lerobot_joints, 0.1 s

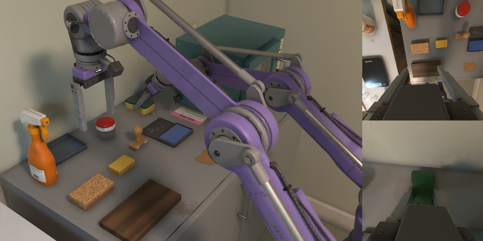R joints 10 56 93 11 45 -15, 787 -303 21, 60 0 -80, 0 -100 0, 49. L joints -6 35 59 -1 81 6, 564 116 259, 0 0 -100, 0 -100 0, 80. Torso joints 255. Camera -63 677 782, 48 -69 -54, -82 -58 2
{"right_j1.pos": 10.5, "right_j2.pos": 55.5, "right_j3.pos": 93.2, "right_j4.pos": 11.0, "right_j5.pos": 44.7, "right_j6.pos": -15.0, "right_grip.pos": 62, "left_j1.pos": -6.2, "left_j2.pos": 34.9, "left_j3.pos": 58.5, "left_j4.pos": -1.0, "left_j5.pos": 80.8, "left_j6.pos": 6.2, "left_grip.pos": 100, "t1.pos": 255.2}

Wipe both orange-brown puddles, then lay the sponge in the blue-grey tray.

{"right_j1.pos": 9.8, "right_j2.pos": 54.0, "right_j3.pos": 94.7, "right_j4.pos": 9.9, "right_j5.pos": 44.7, "right_j6.pos": -13.8, "right_grip.pos": 60, "left_j1.pos": -6.1, "left_j2.pos": 35.0, "left_j3.pos": 58.5, "left_j4.pos": -1.0, "left_j5.pos": 80.8, "left_j6.pos": 6.2, "left_grip.pos": 100, "t1.pos": 255.1}
